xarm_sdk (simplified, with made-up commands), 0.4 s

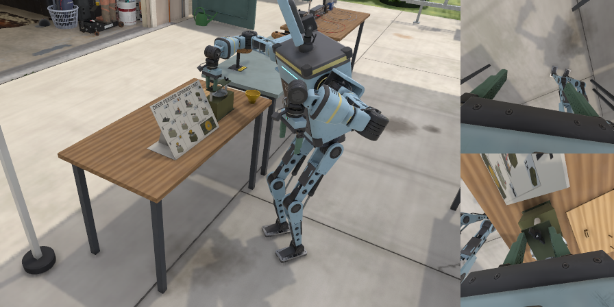R 394 -442 209, 0 0 -100, 53 -85 0, 44. L 380 477 381, 0 0 -100, 0 -100 0, 110. Base. Camera 1042 1535 1134, -31 -77 -55, -94 34 5
right.set_servo_cartesian([393.6, -442.0, 208.6, 179.9, -0.2, 31.9])
right.set_gripper_position(338)
left.set_servo_cartesian([379.6, 476.5, 381.4, -179.9, 0.2, -0.1])
left.set_gripper_position(850)
base.move(0.0, 0.0, 0.0)

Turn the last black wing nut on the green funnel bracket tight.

right.set_servo_cartesian([393.6, -442.2, 208.6, 179.9, -0.3, 83.7])
left.set_servo_cartesian([379.8, 476.5, 381.4, -179.9, 0.2, -0.1])
base.move(0.0, 0.1, 0.0)
